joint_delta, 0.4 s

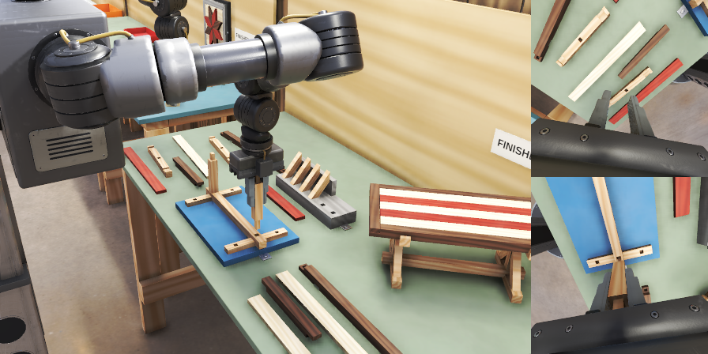R joints 97 16 -116 117 -66 -5 -81, 425 -125 133, 1 0 -100, 100 -1 1, 19. L joints 114 56 -124 119 -72 5 -90, 440 391 209, 0 0 -100, -87 -50 0, 28. Torso joints 820. Base. Camera -66 -1016 714, 44 77 -46, 87 -49 1

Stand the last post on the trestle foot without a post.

R493498497500501494500481 B500500500
